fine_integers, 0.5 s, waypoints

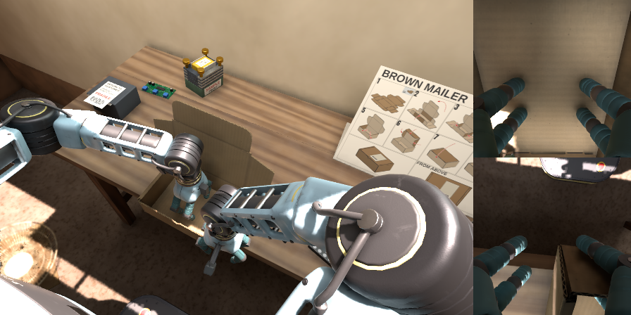R 353 -121 862, 0 0 -100, -13 99 0, 50, tips 18 -33 131, 19 33 131, -19 37 131, -19 -31 131. L 426 8 857, 0 0 -100, 100 -3 0, 55, tips 19 36 131, 19 -36 131, -19 -36 131, -19 36 131. Base. Camera 172 -205 1512, 55 22 -81, 43 -90 5
35296,-12102,86215,-2003,31312,43,4957,1846,-3323,13087,1857,3254,13082,-1857,3706,13090,-1857,-3148,13069,42627,844,85723,22493,21870,-12,5548,1863,3565,13114,1857,-3603,13096,-1857,-3625,13111,-1857,3592,13125,0,0,0

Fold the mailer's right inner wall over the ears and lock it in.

35376,-13128,86732,-1956,31339,-14,4965,1846,-3336,13089,1857,3270,13085,-1857,2372,13009,-1857,-3180,13072,42643,1053,84475,22500,21888,-35,6134,1859,3734,13112,1857,-3953,13139,-1857,-3616,13215,-1857,3786,13130,-2,3,1
